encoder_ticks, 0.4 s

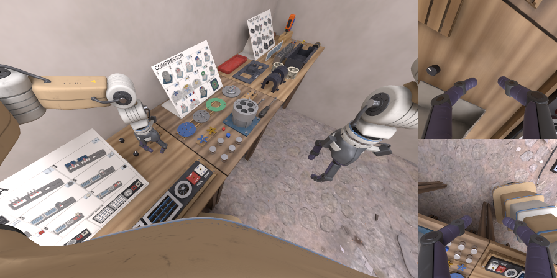R joints 112 51 -103 133 -83 12 3, 297 -303 211, 0 0 -100, -98 21 0, 50, tips 0 -34 146, 0 33 146. L joints 87 34 -107 93 -72 -4 -122, 394 266 70, 0 0 -100, -2 -100 0, 33, tips 0 25 146, 0 -24 147. Torso joints 569. Base. Camera 91 4 609, 58 5 -81, 8 -100 0
3324,2630,873,3559,1099,2188,2080,50,0,-34,146,0,33,146,3042,2431,835,3111,1230,2006,663,33,0,25,146,0,-24,147,569,0,0,2048

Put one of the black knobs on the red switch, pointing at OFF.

3324,2630,873,3559,1099,2188,2080,51,0,-34,146,0,33,146,3059,2529,829,2973,1229,2071,603,33,0,25,146,0,-25,146,569,0,0,2048
